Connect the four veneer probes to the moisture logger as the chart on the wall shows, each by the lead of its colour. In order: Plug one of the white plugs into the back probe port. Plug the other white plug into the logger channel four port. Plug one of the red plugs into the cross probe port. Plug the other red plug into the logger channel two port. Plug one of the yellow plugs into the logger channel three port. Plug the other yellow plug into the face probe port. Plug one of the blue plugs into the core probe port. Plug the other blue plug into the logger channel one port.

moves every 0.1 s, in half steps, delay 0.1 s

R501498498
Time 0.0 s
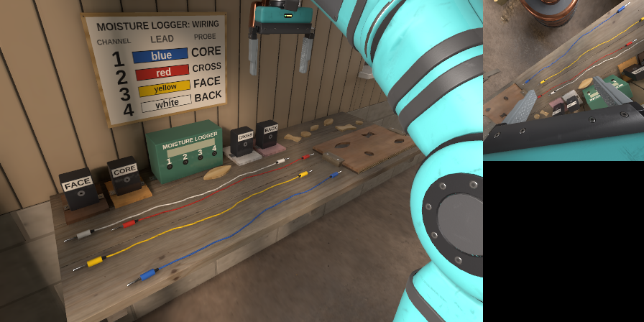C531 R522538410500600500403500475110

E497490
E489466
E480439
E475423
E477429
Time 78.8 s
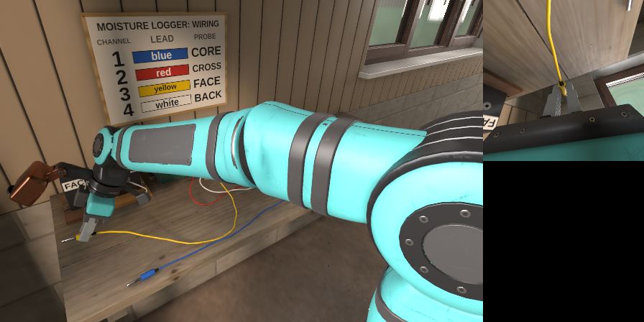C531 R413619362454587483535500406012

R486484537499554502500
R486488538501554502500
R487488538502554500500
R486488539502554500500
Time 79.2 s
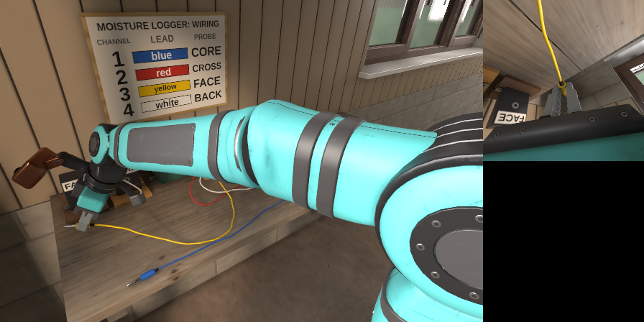C531 R410617368450587496507499400012

R485490538502554500500
R485492537502552500500
R486496534502550502500
R486500533502548502500
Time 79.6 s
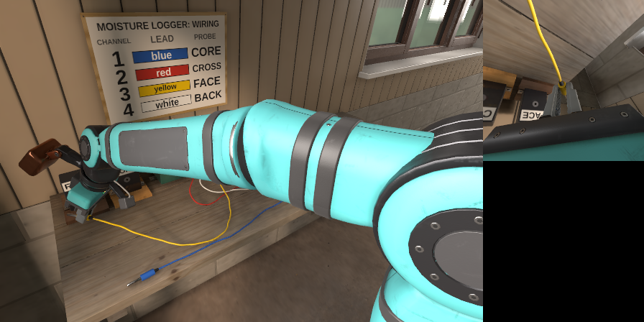C531 R408616374452587510479500402012

R485506531500546502500
R484508528500546500500
R485510527500544500500
R484510527502544499500
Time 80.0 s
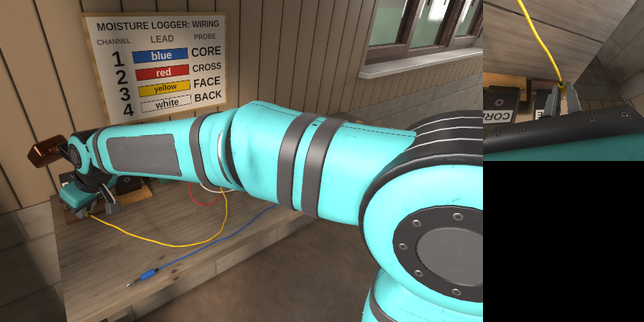C531 R405617379455587522455499411012

R485510526503544501500
R485512526502544499500
R485512528500544500500
R485510527500544500500
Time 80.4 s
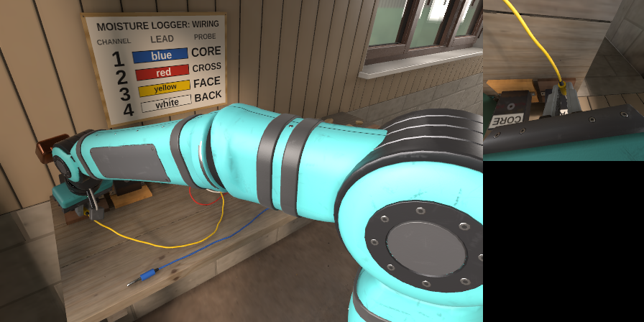C531 R402619383462587532436500423012

R484508527501542501500
R483508528501538501500
R481506531501528499500
R481502533
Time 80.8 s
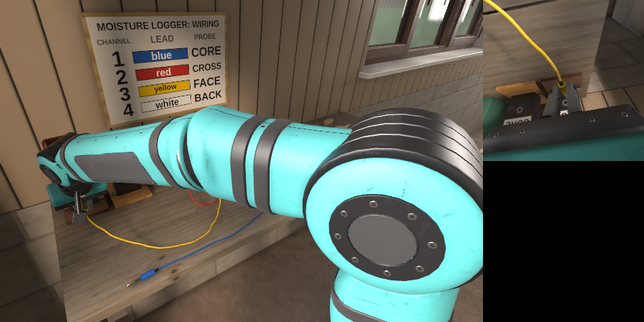C531 R400621388469587539421500439012

R487500525501508498500
hold
hold
hold
